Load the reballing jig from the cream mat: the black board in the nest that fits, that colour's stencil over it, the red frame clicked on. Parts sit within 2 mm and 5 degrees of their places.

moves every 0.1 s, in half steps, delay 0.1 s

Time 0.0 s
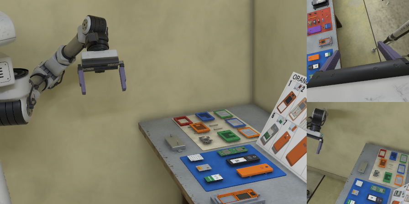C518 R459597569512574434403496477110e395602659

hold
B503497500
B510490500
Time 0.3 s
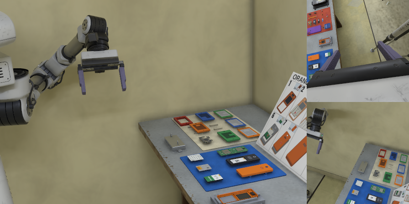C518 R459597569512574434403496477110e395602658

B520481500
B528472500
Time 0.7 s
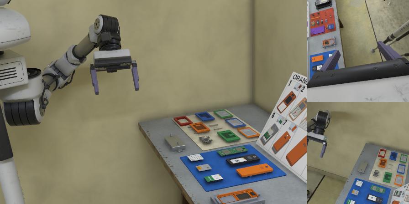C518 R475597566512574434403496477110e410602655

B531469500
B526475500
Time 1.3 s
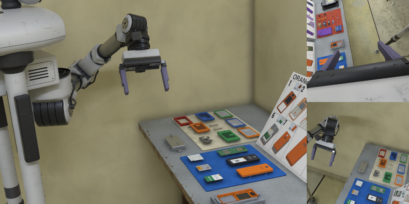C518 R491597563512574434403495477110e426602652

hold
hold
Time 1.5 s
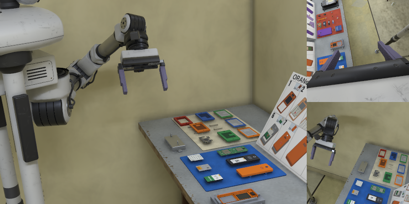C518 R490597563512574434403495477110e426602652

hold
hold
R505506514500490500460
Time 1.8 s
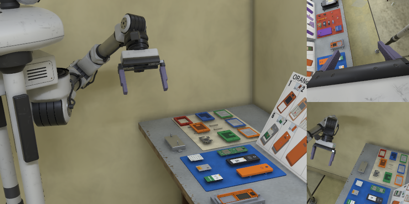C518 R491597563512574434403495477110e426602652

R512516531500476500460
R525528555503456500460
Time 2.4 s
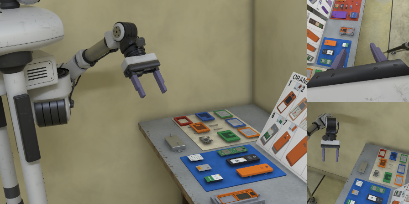C518 R498606580542575449426496433068e402604650

R539544590503428500500
R537544589504428501500
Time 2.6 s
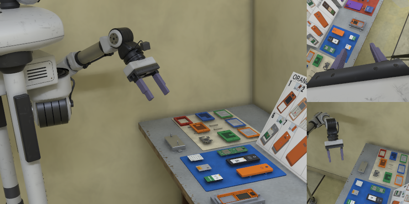C518 R502611590554575462446496416068e395601649

R537544589503428502500
R539544590502428501500
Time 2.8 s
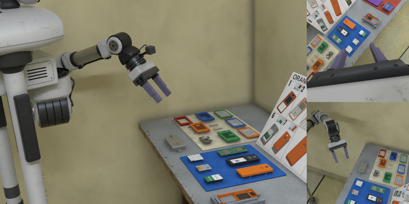C518 R506616599561576478470497405068e391596647

R539546590502428501500
R537544589503426502500
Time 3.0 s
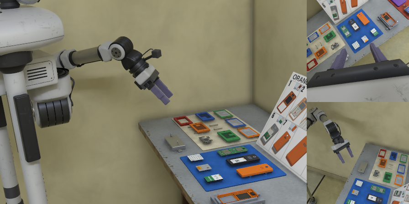C518 R510620609564576495496496400068e391591647

R537544589503426502500e555462510
R540544588502428501500e572474513
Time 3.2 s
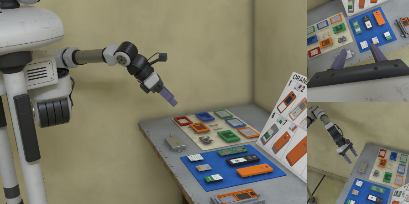C518 R514625619562577513523498403068e397587648

R540544588502428501500e588478512
R540544588500426503500e598486512
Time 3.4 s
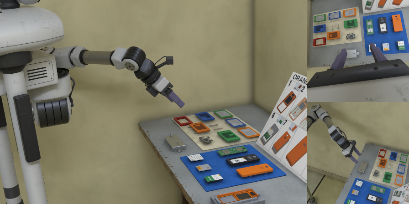C518 R518630628556578528548497412068e405584649

R538544587500426503500
R538544587500428503500
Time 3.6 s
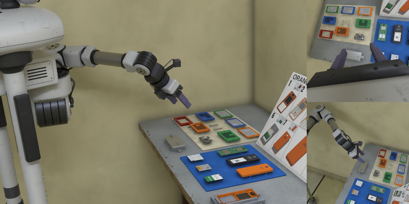C518 R522635638546578542570498428068e416584650

R538544587500428503500
R538544587500428503500
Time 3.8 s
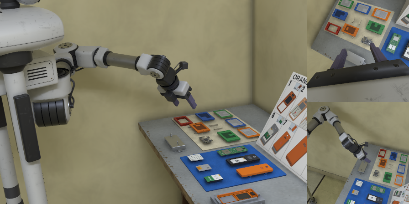C518 R526640647533579552586498449068e426586650

R539544585500428503500
R541544587499428502500
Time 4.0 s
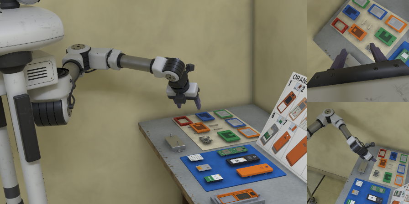C518 R530645657517579559596499473068e437589649

R539546585500430500500
R536550580500440500500
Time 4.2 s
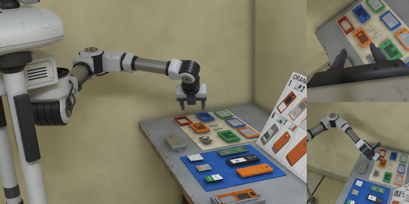C518 R535650666500580560600499500068e448593647

R533552571500454500500
R524544552500474500500
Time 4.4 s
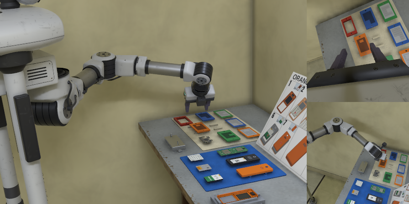C518 R538655675488580559598500521068e457598644

R518534530500490500500
R509518514
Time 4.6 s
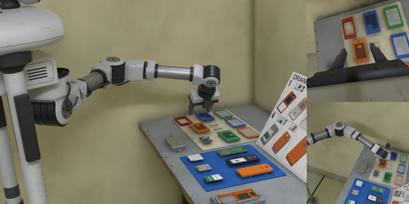C518 R540660680483580558596500528068e461601642

hold
hold
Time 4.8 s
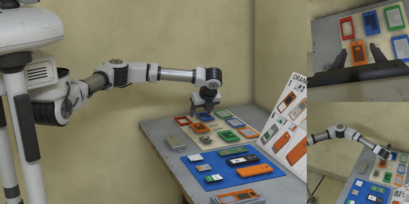C518 R541661681483580558596500529068e462601642

hold
hold
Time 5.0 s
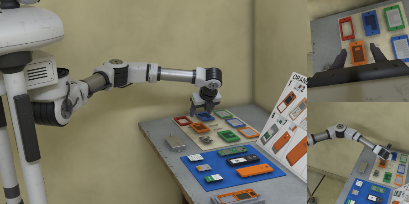C518 R541661681483580558596500528068e461601642

R498518496
R496536492
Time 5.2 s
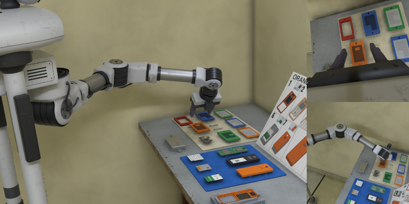C518 R541662681483580558596500528068e461602642

R493552490
R491556491
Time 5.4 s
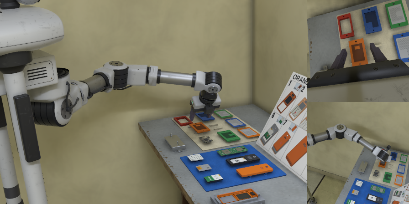C518 R540668680483580558596500528068e461604642

R494544495
R498526499
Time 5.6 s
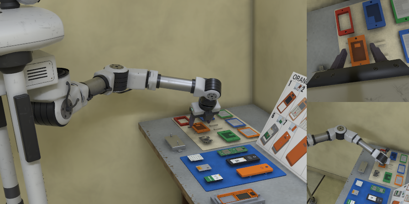C518 R539673679483580558596500528068e461607642

R500510500
hold
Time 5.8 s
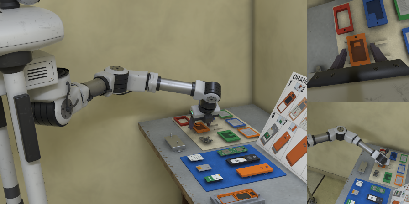C518 R539674679483580558596500528068e461608642

R500500500500502500476
hold
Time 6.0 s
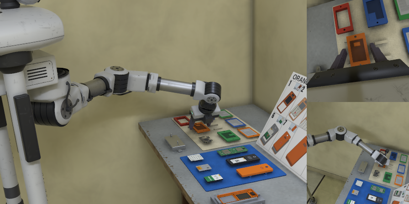C518 R540674679483580558596500528068e461608642

hold
hold
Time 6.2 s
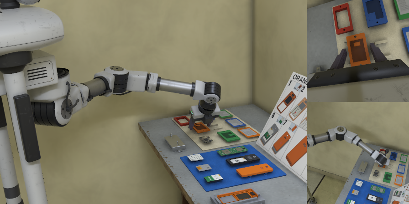C518 R539674679484580558596500528068e461608642

hold
hold
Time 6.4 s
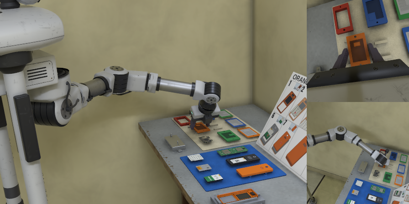C518 R539674679484580558596500528056e461608642

hold
hold
R500484500500500500490
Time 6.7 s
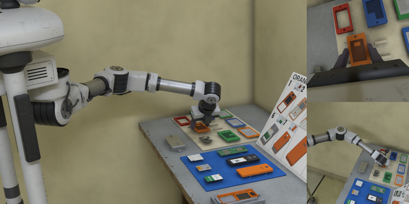C518 R539674679484580558596500528055e461608642

R498466496
R488448479
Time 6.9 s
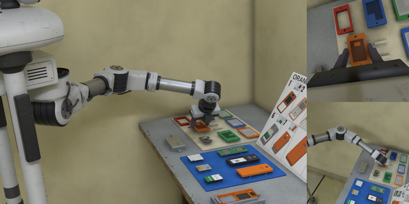C518 R539671679484580558596500527055e460606643

R474444457
R460460432
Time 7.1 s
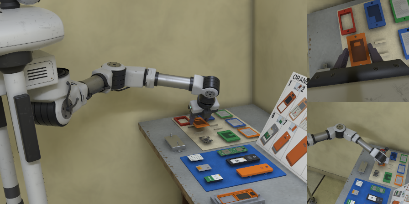C518 R537665675484580558596499527055e457602644

R451482415500502503500
R448494408e470476511
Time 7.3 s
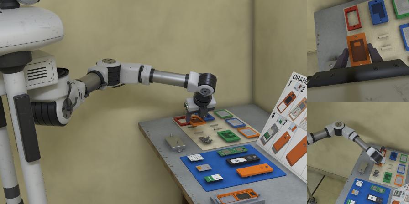C518 R532663666484579559596500526055e453600646

R446498407e480448503
R447504410499500502500e488446499
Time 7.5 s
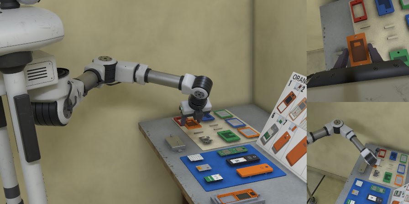C518 R526662656485579559597500526055e450595647

R453510419e490468500
R465514440497500500500e497478498
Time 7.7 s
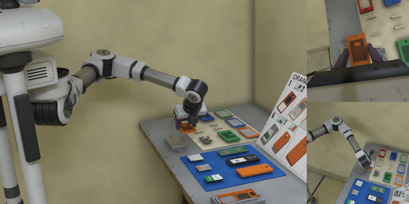C518 R521663647485579559597500525055e450591646

R477516461e505474494
R488510479e506482495
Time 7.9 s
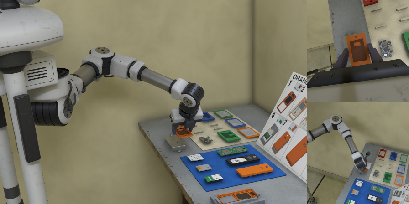C518 R518665643485580558597500525055e450588646

R496504492500500500500
hold
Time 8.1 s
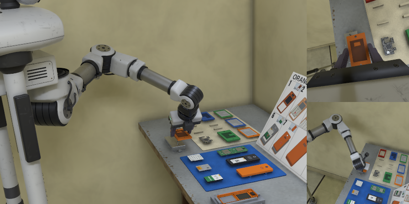C518 R518665642485580558597500525055e450588646

hold
hold
R493502507
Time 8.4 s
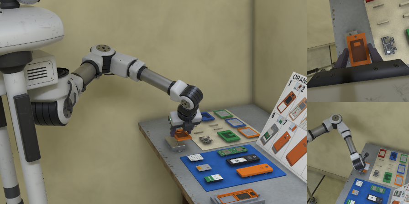C518 R518665642485580558597500525055e450588646

R483504513
R477504515
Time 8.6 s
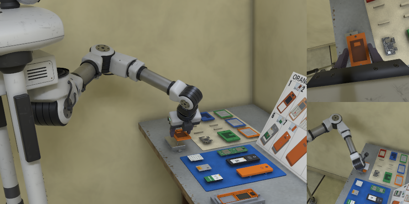C518 R516666643485580558597500525055e448588646

R478504514
R482504512
